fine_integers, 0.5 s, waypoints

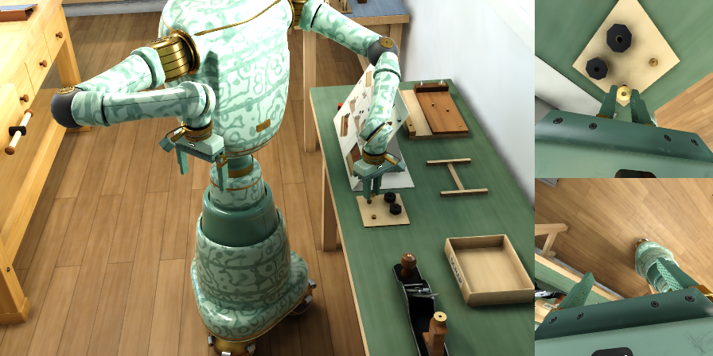R 329 -380 298, -1 0 -100, -99 -15 1, 110. L 482 102 44, 0 0 -100, -20 -98 0, 24. Base. Camera 1286 -1091 1157, -58 56 -59, 72 70 -4
32905,-37998,29804,23796,-20385,-145,11000,48159,10202,4432,31250,-3136,41,2399,0,0,0

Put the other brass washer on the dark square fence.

32903,-37995,29808,23796,-20386,-142,11000,55114,14919,17497,31251,-3117,38,0,-7,-10,1
